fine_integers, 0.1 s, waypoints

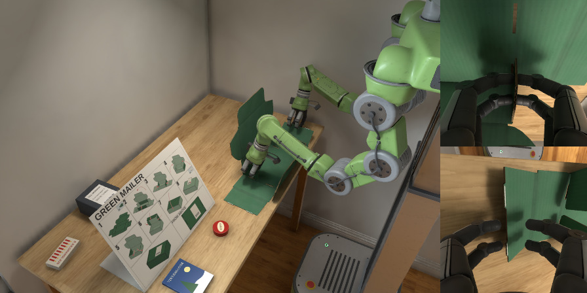R 431 -259 36, 1 35 -94, 3 94 35, 34, tips 19 -25 131, 18 25 131, -18 25 131, -18 -25 131. L 481 118 39, 24 0 -97, 2 100 0, 0, tips 18 9 129, 18 -6 129, -18 -7 130, -18 8 129. Base. Camera 46 1112 1042, 39 -67 -63, -87 -49 -1
43129,-25894,3561,431,30879,5542,3373,1871,-2487,13082,1842,2486,13072,-1842,2524,13062,-1842,-2523,13054,48123,11848,3928,367,28983,27,0,1824,880,12881,1842,-584,12866,-1842,-723,12979,-1842,761,12937,0,0,0

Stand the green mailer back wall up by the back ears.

43209,-25918,3549,476,30804,5400,3342,1871,-2497,13083,1842,2515,13101,-1842,2534,13054,-1842,-2532,13046,47928,11850,2750,351,28657,-48,0,1829,-91,12279,1842,1322,11500,-1842,1217,11375,-1842,-1395,11403,30,-16,3
